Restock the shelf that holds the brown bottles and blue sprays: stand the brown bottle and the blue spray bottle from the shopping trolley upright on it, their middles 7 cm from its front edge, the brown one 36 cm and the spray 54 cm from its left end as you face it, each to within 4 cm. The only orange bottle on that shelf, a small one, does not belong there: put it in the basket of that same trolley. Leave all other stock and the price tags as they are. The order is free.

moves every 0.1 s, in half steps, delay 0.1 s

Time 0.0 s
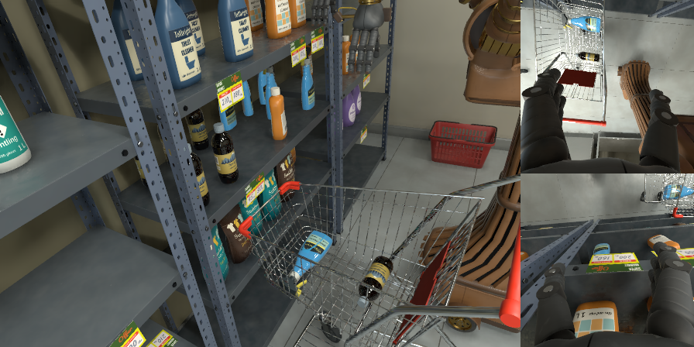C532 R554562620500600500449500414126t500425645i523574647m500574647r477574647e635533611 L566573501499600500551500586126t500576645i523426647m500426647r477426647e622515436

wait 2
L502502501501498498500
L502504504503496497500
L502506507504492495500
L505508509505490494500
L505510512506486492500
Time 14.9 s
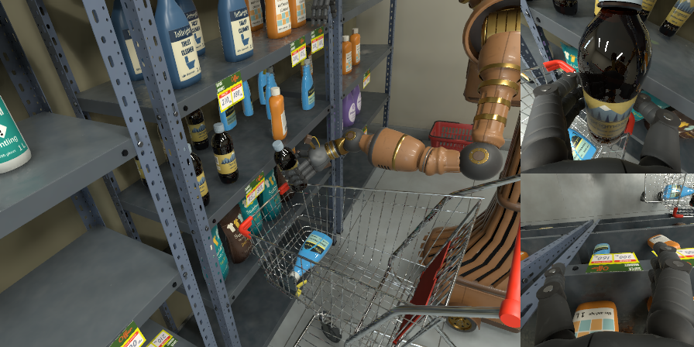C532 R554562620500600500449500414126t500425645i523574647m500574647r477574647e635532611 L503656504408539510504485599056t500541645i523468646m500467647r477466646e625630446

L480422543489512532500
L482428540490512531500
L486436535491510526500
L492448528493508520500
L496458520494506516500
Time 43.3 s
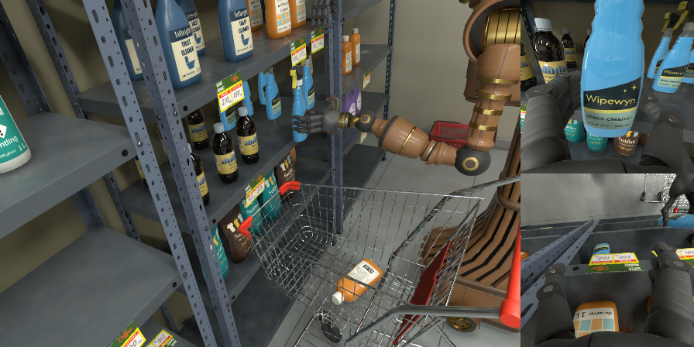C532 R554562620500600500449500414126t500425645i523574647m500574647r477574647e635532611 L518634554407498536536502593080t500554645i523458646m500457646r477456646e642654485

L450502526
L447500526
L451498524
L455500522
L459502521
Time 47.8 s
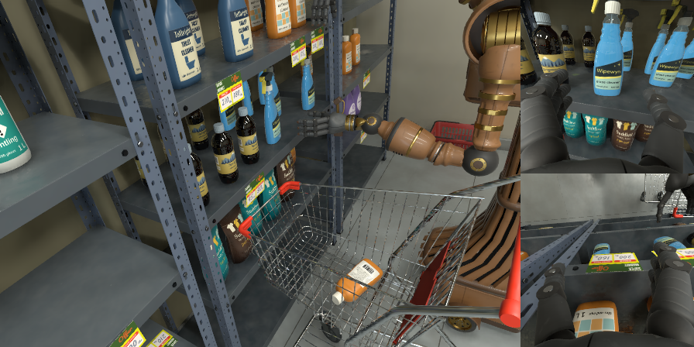C532 R554562620500600500449500414126t500425645i523574647m500574647r477574647e634533611 L524638554407499536536502593111t500565645i523436647m500437647r477436647e648655485

L500500500
hold
hold
hold
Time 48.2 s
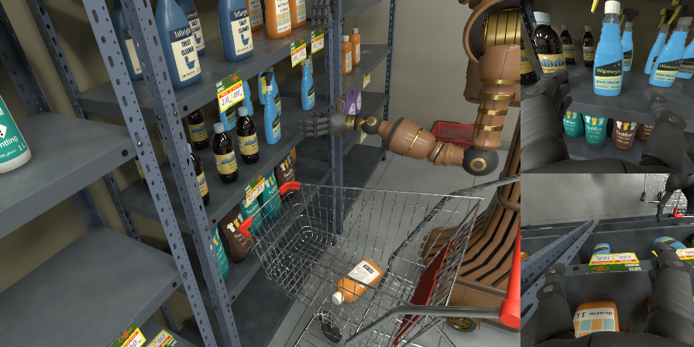C532 R554562620500600500449500414126t500425645i523574647m500574647r477574647e634533611 L524638554407499536536502593111t500565645i523436647m500437647r477436647e648655485

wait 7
L501498498
hold
hold
hold
hold
hold
L502498501
hold
R500500500 L501500498
done
